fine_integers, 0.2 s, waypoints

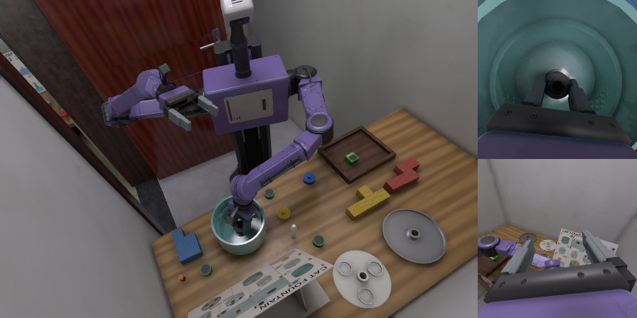R 422 -156 483, 75 64 -15, 65 -70 29, 94. L 559 -126 36, 21 -22 -95, -73 -69 0, 45. Base. Camera 976 -56 983, -61 -3 -79, 14 98 -14
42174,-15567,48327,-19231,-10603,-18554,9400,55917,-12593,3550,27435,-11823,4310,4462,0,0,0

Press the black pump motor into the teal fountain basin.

42118,-15547,48318,-19230,-10607,-18557,9400,55928,-12605,3732,27414,-11792,4353,3519,2,0,1
